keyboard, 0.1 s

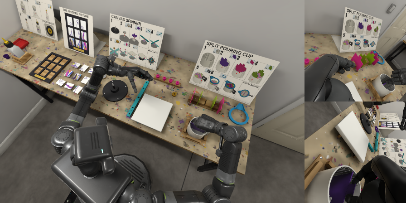R 251 795 272, 10 93 35, -91 -6 42, 12, tips 15 27 125, 15 64 126, 7 45 63, -10 43 56, -22 42 51. L -56 636 440, 62 46 -64, -66 -13 -74, 96, tips 15 12 123, 21 -106 124, 4 -106 125, -13 -107 122, -28 -104 102. Camera 899, -2 88 47, 100 2 0

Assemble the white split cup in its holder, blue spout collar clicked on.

R> r1 thumb 0 -2 0 index 0 2 1
